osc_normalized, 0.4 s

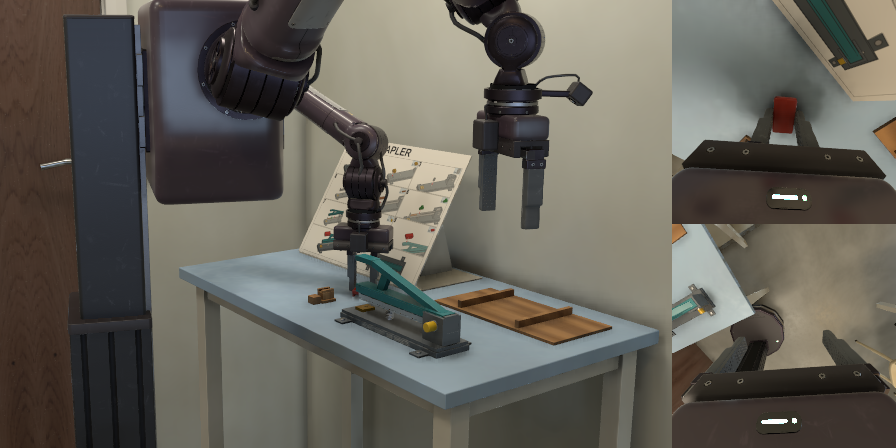R 376 -290 290, 0 0 -100, 0 -100 0, 110. L 382 345 19, 0 0 -100, 86 -52 0, 30. Base. Camera -126 -1305 506, 26 94 -21, 96 -26 0

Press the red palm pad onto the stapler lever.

[0.000, 0.000, 0.000, 0.000, 0.000, 0.000, -1.00, -0.002, -0.010, 0.120, -0.001, 0.002, 0.014, 1.00, 0.000, 0.000, 0.000]
